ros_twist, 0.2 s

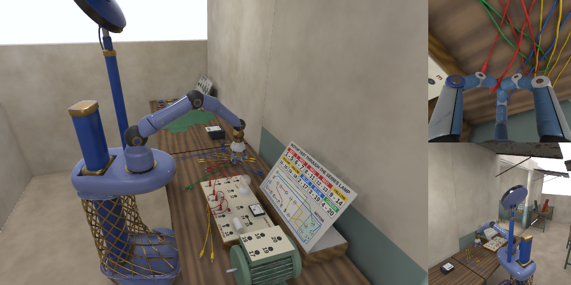R 577 238 78, 0 0 -100, 61 79 0, 7, tips 0 -15 132, 8 6 130, -5 8 128. Base. Camera 472 -1036 909, -3 88 -48, 100 3 1

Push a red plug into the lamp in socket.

twist: {linear: {x: -0.087, y: 0.043, z: 0.113}, angular: {x: 0.00, y: -0.01, z: -0.07}}
gripper: {position: 0.000}
thumb: {thumb_x: 0.000, thumb_y: 0.000, thumb_z: 0.000}
index: {index_x: 0.000, index_y: 0.000, index_z: 0.000}
middle: {middle_x: 0.000, middle_y: 0.000, middle_z: 0.000}
cmd_vel: {linear: {x: 0.000, y: 0.000}, angular: {z: 0.00}}
